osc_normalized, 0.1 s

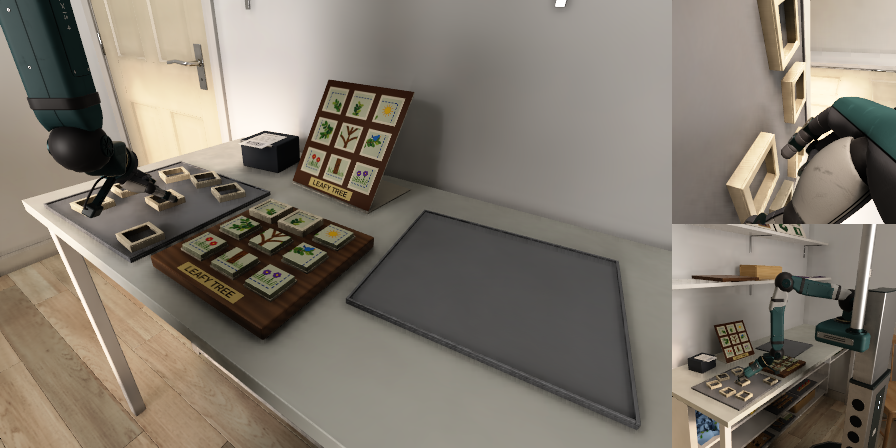R 445 373 32, 72 0 -70, 0 100 0, 42, tips 15 8 124, 15 86 125, 7 44 74. Camera 172 -353 351, 66 57 -50, 66 -75 2

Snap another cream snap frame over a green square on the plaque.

[0.002, 0.002, -0.026, 0.000, 0.000, 0.000, 0.24, 0.001, 0.015, 0.000, 0.000, -0.016, 0.000, 0.000, 0.000, 0.000]
